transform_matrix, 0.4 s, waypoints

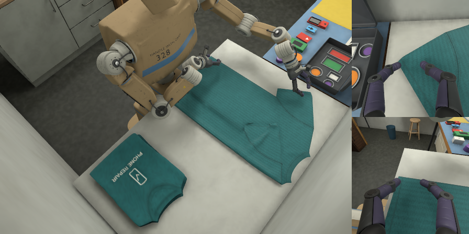R 191 203 53, -8 82 -57, 99 10 1, 42, tips 0 -30 146, 0 29 146. L 654 328 44, 71 -1 -71, 0 -100 0, 42, tips 0 30 146, 0 -28 147. Base. Camera 746 -611 1163, -37 33 -87, 74 66 -6
right matrix: -0.070 0.995 -0.075 0.191 0.564 0.101 0.819 0.203 0.823 0.015 -0.568 0.053; gripper: 0.042; thumb: 0.000 -0.030 0.146; index: 0.000 0.029 0.146
left matrix: 0.706 -0.003 0.708 0.654 0.000 -1.000 -0.005 0.328 0.708 0.004 -0.706 0.044; gripper: 0.042; thumb: 0.000 0.030 0.146; index: 0.000 -0.028 0.147
base: 0.000 0.000 0.000

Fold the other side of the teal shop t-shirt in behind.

right matrix: -0.061 0.995 -0.080 0.185 0.572 0.100 0.814 0.222 0.818 0.004 -0.576 0.044; index: 0.000 0.030 0.147
left matrix: 0.706 -0.004 0.709 0.654 0.000 -1.000 -0.005 0.328 0.709 0.003 -0.706 0.044; thumb: 0.000 0.029 0.146; index: 0.000 -0.029 0.147
